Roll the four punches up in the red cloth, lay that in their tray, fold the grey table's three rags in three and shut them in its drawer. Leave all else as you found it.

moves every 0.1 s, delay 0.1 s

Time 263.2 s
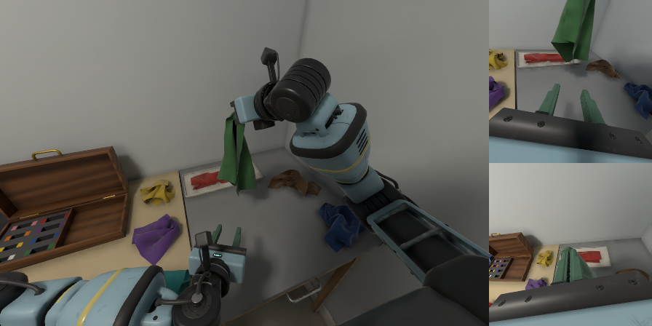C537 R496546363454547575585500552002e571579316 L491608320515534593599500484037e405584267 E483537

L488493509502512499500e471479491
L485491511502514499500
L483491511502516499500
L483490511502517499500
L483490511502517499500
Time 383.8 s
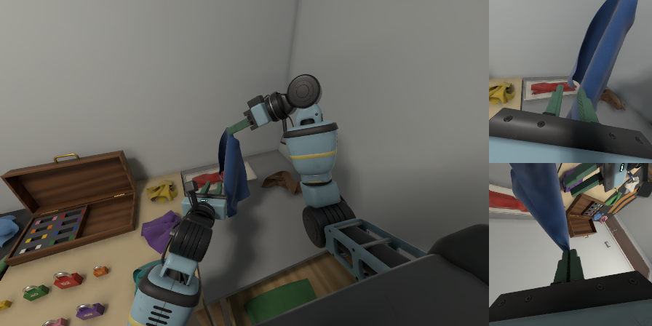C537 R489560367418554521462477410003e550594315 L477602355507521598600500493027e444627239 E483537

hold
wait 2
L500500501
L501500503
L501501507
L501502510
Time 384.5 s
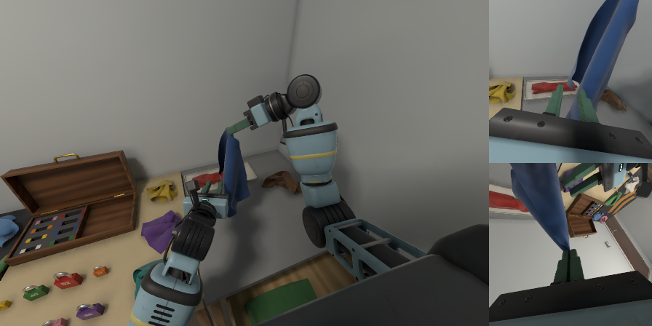C537 R489560367418554521462477410003e550594315 L477602356506521598600500494027e444626240 E483537

L501503513e494496511
L501503515e489494515
L501504515e492493514
L501503515e498494511
L501503515e502494510
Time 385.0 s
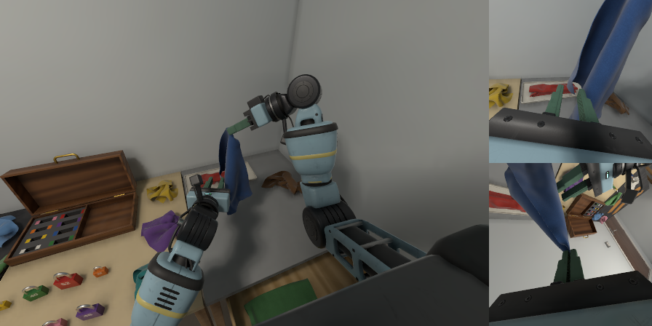C537 R489560367418554521462477410003e550594315 L478603362506521598600500494027e442623246 E483537

L501504515500500500500e503495509
L502502515e503494510
L501504515e503494510
L501503514e502494509
L500503512
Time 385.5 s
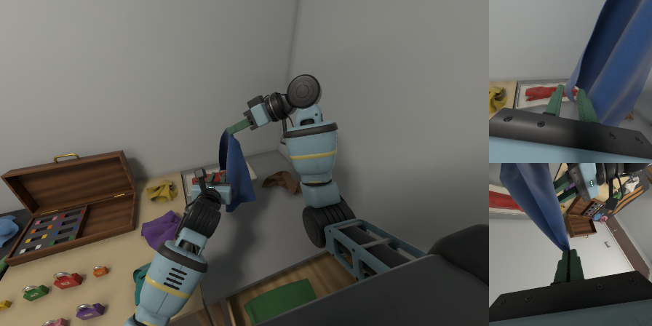C537 R489560367418554521462477410003e550594315 L478605371506521598600500494027e443620252 E483537

L500501508
L500501504
hold
hold
hold
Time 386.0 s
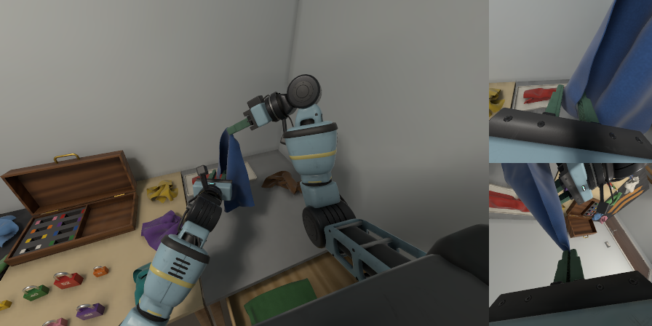C537 R489560367418554521462477410003e550594315 L479606375506521598600500494027e444619254 E483537

hold
hold
hold
hold
hold
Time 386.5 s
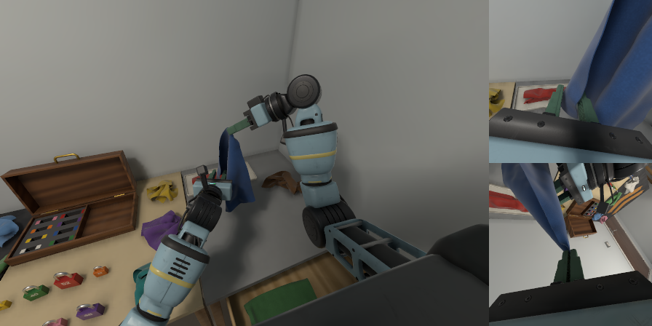C537 R489560367418554521462477410003e550594315 L479606374506521598600500494027e444619254 E483537

hold
hold
hold
hold
hold
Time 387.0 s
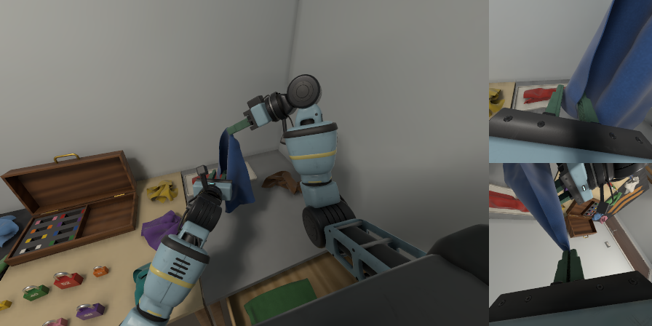C537 R489560367418554521462477410003e550594315 L479606374506521598600500494027e444619254 E483537

hold
hold
hold
hold
hold
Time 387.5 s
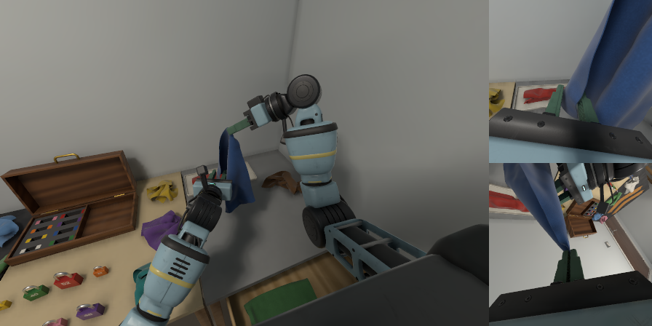C537 R489560367418554521462477410003e550594315 L479606374506521598600500494027e444619254 E483537

hold
hold
L500500500500500500494
hold
L500500500500500500494
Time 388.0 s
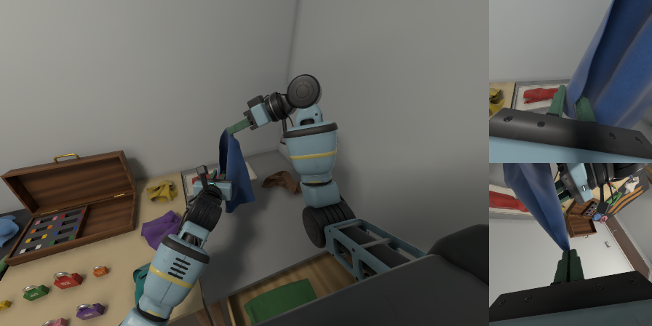C537 R489560367418554521462477410003e550594315 L479606374506521598600500494021e444619254 E483537

hold
L500500500500500500495
hold
L500500500500500500497
hold
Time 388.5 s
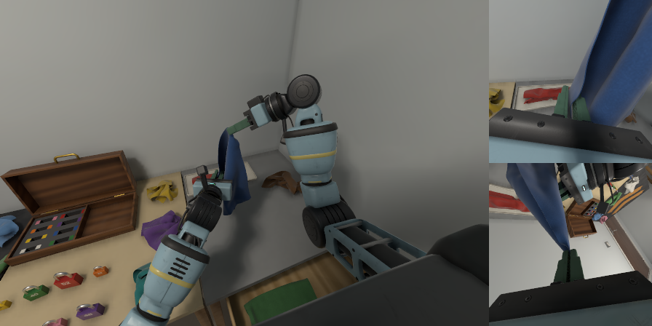C537 R489560367418554521462477410003e550594315 L479606374506521598600500494004e444619254 E483537

L500500500500500500497
hold
hold
hold
hold
